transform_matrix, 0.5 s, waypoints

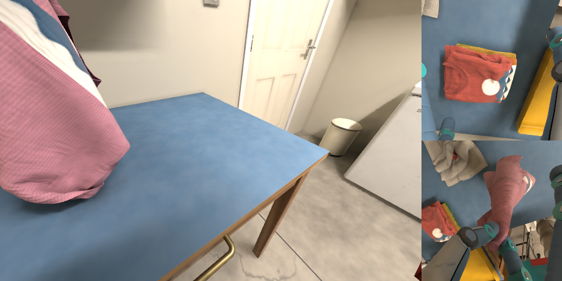R 465 49 486, 19 19 -96, -91 -32 -25, 0, tips 0 1 123, 75 0 122, 0 10 126, -83 0 119. L 379 411 318, 0 0 -100, -51 -86 0, 126, tips 0 73 123, 93 0 112, 0 -72 123, -93 0 112. Base. Head -29 34. Camera 154 -42 246, 72 -39 -57, -48 -88 0
right matrix: 0.359 -0.913 0.195 0.465 -0.926 -0.324 0.193 0.049 -0.113 -0.250 -0.962 0.486; gripper: 0.000; thumb: 0.000 0.001 0.123; index: 0.075 0.000 0.122; middle: 0.000 0.010 0.126; ring: -0.083 0.000 0.119
left matrix: 0.863 -0.505 -0.001 0.379 -0.505 -0.863 0.001 0.411 -0.002 0.000 -1.000 0.318; gripper: 0.126; thumb: 0.000 0.073 0.123; index: 0.093 0.000 0.112; middle: 0.000 -0.072 0.123; ring: -0.093 0.000 0.112
base: 0.000 0.000 0.000
head: -0.499 0.601

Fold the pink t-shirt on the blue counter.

right matrix: 0.359 -0.923 0.136 0.442 -0.931 -0.343 0.128 -0.011 -0.072 -0.173 -0.982 0.430; thumb: 0.000 0.028 0.100; middle: 0.000 -0.032 0.086; ring: -0.085 0.000 0.117
left matrix: 0.863 -0.505 -0.002 0.379 -0.505 -0.863 0.002 0.411 -0.002 -0.001 -1.000 0.318; thumb: 0.000 0.072 0.123; index: 0.096 0.000 0.108; ring: -0.096 0.000 0.108
